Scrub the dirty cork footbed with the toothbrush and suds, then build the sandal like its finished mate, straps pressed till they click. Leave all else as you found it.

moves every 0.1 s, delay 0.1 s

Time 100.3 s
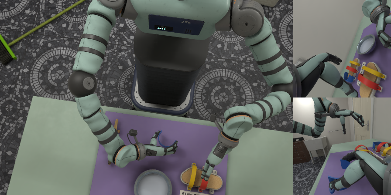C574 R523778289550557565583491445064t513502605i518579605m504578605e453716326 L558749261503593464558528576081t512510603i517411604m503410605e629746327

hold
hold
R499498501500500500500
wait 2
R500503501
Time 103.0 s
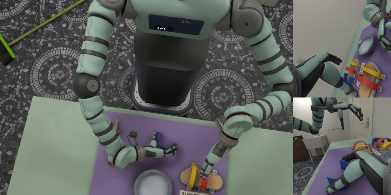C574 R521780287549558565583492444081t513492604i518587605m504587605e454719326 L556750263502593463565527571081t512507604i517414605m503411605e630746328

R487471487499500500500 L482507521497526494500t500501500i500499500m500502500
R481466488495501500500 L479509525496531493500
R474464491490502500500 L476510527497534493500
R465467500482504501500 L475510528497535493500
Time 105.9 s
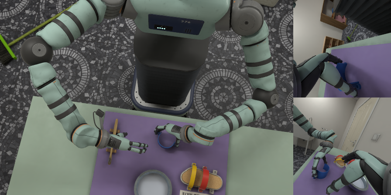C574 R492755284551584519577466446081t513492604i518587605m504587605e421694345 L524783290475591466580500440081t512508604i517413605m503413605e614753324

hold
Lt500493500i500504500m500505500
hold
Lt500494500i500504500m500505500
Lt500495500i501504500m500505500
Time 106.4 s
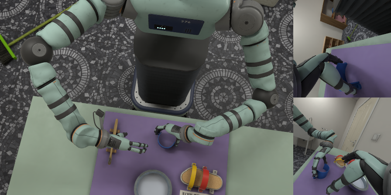C574 R492755284551584519577466446081t513492604i518587605m504587605e422694345 L523783290475591466580500440072t513502604i517418605m504418605e614753324

Lt500494500i501505500m500505500
Lt500494500i500505500m500505500
Lt500497500i500501500m500501500
Lt500490501i500505501m500502500
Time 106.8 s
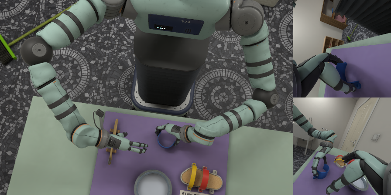C574 R492755284551584519577466446081t513492604i518587605m504587605e422694345 L523783290475591466580500440065t513499604i518421605m504421605e614753324

Lt501483500i500509501m500504500
Lt501481500i499511501m500506500
Li499512501m500507500
hold
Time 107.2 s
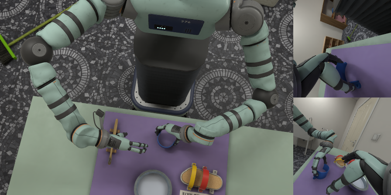C574 R492755284551584519577466446081t513492604i518587605m504587605e422694345 L523783290475591466580500440064t513497605i518421605m503421605e614753324

hold
L501489501
L502478500500498500500
L507468494500491500500e506487494
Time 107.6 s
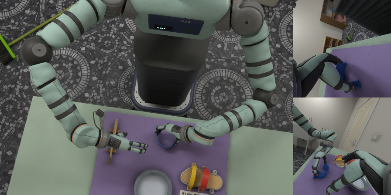C574 R492756284551584519577466446081t513492604i518587605m504587605e422694345 L524780290475591466580500441064t513497605i518421606m503421605e615751323

L514461488500482500500
L520465482500474500500
L524474478500468500500
L526482476499466500500
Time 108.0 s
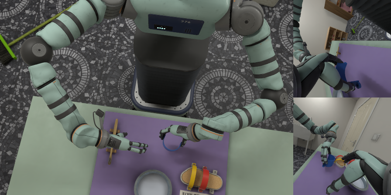C574 R492755284551584519577466446081t513492604i518587605m504587605e422694345 L531766283487591460595500468064t513497605i517421606m503421605e622743322

L526488476499465500500e511495503
L526492476500465500500e506498502
L525494475500465501500
L525495474499465500500
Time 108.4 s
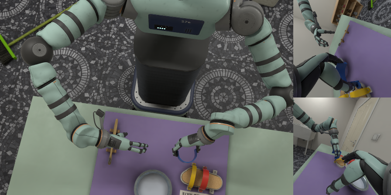C574 R492755284551584519577466446081t513492604i518587605m504587605e421694345 L543761272508591459598500520063t513497605i517421606m503421605e625741322

L526497475500465500500
L527499475500465500500
L526500475499466499500t499482499i500512500
L526505474500465499500
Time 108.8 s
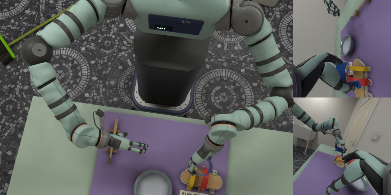C574 R492755284551584519577466446081t513492604i518587605m504587605e421694345 L555761260527591469574501567063t513497605i517421606m503421605e623739320

L526511474500466499500
L523522478499470499500
L518532483500476500500
L511530491500485500500
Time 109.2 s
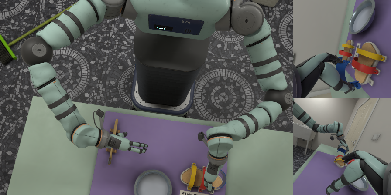C574 R492756284551584519577466446081t513492604i518587605m504587605e421694345 L565768250539591484535501594063t511497604i518422605m503421605e617743319

L505522497500494499500t502482500
L501512500
hold
hold
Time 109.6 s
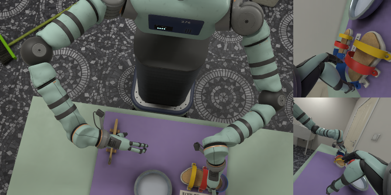C574 R492755284551584519577466446081t513492604i518587605m504587605e421694345 L567776248540591488527500596064t512497605i518422605m503421605e616745320

hold
hold
L500500502
L500502502499500499500
L499503502
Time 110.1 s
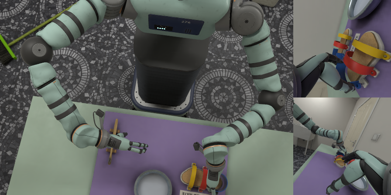C574 R492755284551584519577466446081t513492604i518587605m504587605e421694345 L567777248541590488527501596064t512497605i518422605m503421605e616746320

L498504501
L499503501
L500502501
L500502501
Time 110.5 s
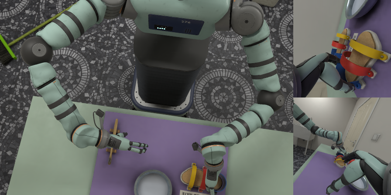C574 R492755284551584519577466446081t513492604i518587605m504587605e421694345 L567779248541590488527501596064t512497605i518422605m503421605e615746320

L500503501
hold
hold
hold
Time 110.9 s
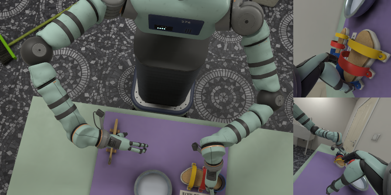C574 R492755284551584519577466446081t513492604i518587605m504587605e421694345 L567781248541590488527501596064t512497605i518422605m503421605e615747320

L501499502t503468496i499520500m500512499
L501502502t504453488i499531497m500517498
L500504501t505452486i499533496m500518497
L500506501
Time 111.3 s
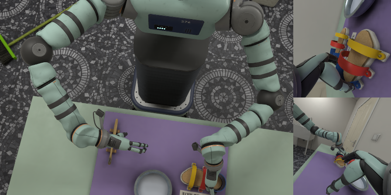C574 R492755285551584519577466446081t513492604i518587605m504587605e421694345 L567781248541590487527501596062t512496605i517422605m503421605e615747320

L501508500
L502510500m501519498
L503512500t506452486m501518498
L503514500
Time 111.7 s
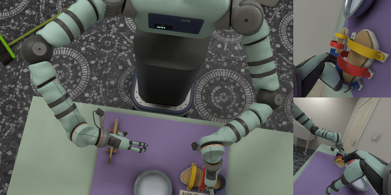C574 R492755285551584519577465446081t513492604i518587605m504587605e422695344 L567781248541590487527502596062t510496604i516422605m502421605e615747320

L503515500
hold
hold
L503509500t506461492i501527498m502515499
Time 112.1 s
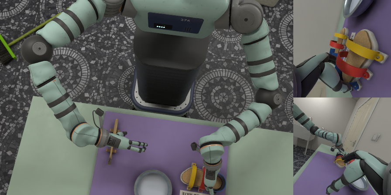C574 R492755285551584519577465446081t513492604i518587605m504587605e422695344 L566782248542590487526502597062t508496604i515422605m501421605e614748320

L503505500t502484500i501510501m501506500
L503503500t500501500i500499500m500499500
L502501501t500501500
L502499502t500501500i500498500m500498500
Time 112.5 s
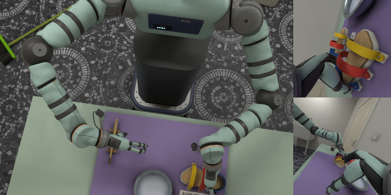C574 R492756284551584519577466446081t513492604i518587605m504587605e422695344 L567782248541590488526501596066t508499604i516420605m501420605e615748320

L501496502t500501500i500498500m500498500
L501496502t500503499i500495500m500495500
L500496502t502511499i501492499m501491500
L498491502t503512499
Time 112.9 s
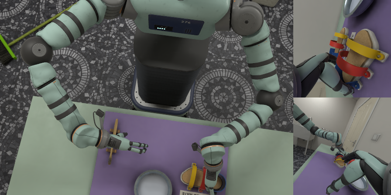C574 R492755285551584519577466446081t513492604i518587605m504587605e421694345 L567781248541590488527501596077t509504603i516414605m501415605e615748321

L495484502t504508499i502497499m502496500
L493475503t503502500
L492467504
L494461506
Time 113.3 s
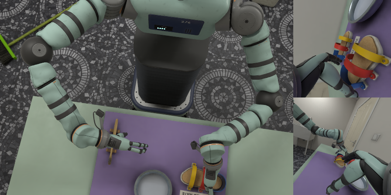C574 R492755284551584519577466446081t513492604i518587605m504587605e421694345 L564772249541590488527501596081t512511603i518411604m503411605e613745318

L499457509
L512461514
L523467517e520487503
L528473518
